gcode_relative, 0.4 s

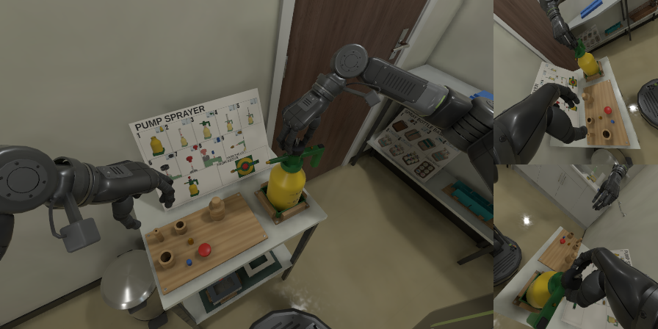R 483 -157 263, 0 2 -100, -2 100 2, 38, tips 16 19 124, 24 73 126, 6 72 125, -10 43 56, -22 41 51. L 437 222 302, -1 -1 -100, -35 94 0, 49, tips 15 -15 124, 24 -79 125, 6 -79 126, -10 -40 66, -22 -39 60. Base. Camera 165 182 703, 55 -33 -76, -48 -88 3

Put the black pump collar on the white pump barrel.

T1 G91 G1 X-0.9 Y0.0 Z-0.4 A-0.2 B0.1 C-32.8 S23.4
T2 G91 G1 X-0.2 Y-0.1 Z0.1
